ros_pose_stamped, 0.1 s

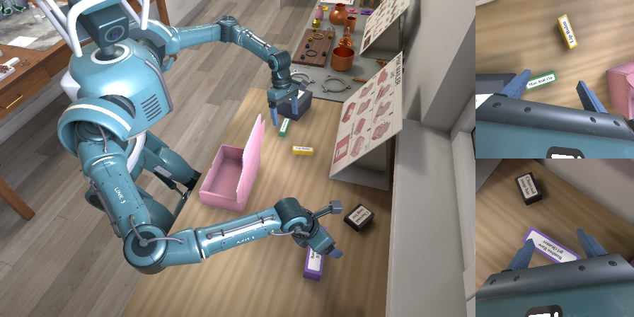R 626 -318 95, 51 20 -84, 53 -84 13, 84. L 515 170 97, 15 -21 -97, -68 -73 5, 92. Base. Camera 479 -735 862, -11 66 -74, 99 11 -5
right_pose: {position: {x: 0.6255, y: -0.3182, z: 0.0947}, orientation: {x: -0.915, y: -0.284, z: -0.286, w: 0.020}}
right_gripper: {position: 0.0836}
left_pose: {position: {x: 0.5150, y: 0.1697, z: 0.0968}, orientation: {x: 0.923, y: -0.361, z: 0.110, w: 0.071}}
left_gripper: {position: 0.0917}
base: {forward: 0.0000, left: 0.0000, turn_left: 0.000}

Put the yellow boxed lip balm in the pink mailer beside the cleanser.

right_pose: {position: {x: 0.6206, y: -0.3165, z: 0.0975}, orientation: {x: -0.883, y: -0.411, z: -0.225, w: 0.035}}
left_pose: {position: {x: 0.5369, y: 0.1455, z: 0.0886}, orientation: {x: 0.861, y: -0.485, z: 0.121, w: 0.094}}
left_gripper: {position: 0.1067}
base: {forward: -0.0001, left: 0.0001, turn_left: 0.000}
